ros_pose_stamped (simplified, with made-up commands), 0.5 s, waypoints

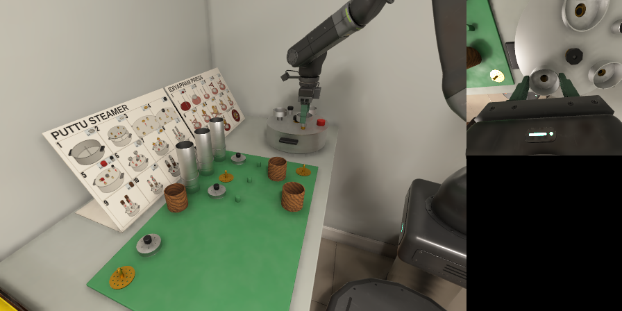R 543 -224 138, 0 0 -100, 23 -97 0, 59. Base. Camera 254 604 468, 53 -68 -50, -80 -59 -4
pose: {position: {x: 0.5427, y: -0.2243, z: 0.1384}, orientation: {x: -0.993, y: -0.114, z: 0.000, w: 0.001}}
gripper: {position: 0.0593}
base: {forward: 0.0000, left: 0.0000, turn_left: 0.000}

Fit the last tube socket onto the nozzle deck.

pose: {position: {x: 0.5427, y: -0.2248, z: 0.1244}, orientation: {x: -0.993, y: -0.114, z: 0.001, w: 0.001}}
gripper: {position: 0.0743}
base: {forward: 0.0000, left: -0.0001, turn_left: -0.001}
